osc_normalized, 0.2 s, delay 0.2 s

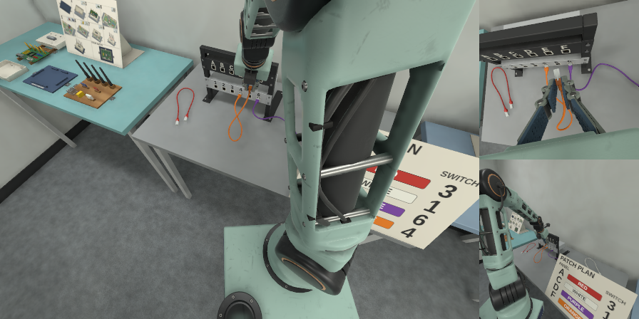R 558 62 208, 50 -3 -86, -23 -97 -10, 12. Base. Camera -12 131 642, 53 -3 -85, -6 -100 0

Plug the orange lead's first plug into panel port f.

[0.065, -0.045, -0.050, 0.003, -0.001, -0.007, 1.00, 0.000, 0.000, 0.000]
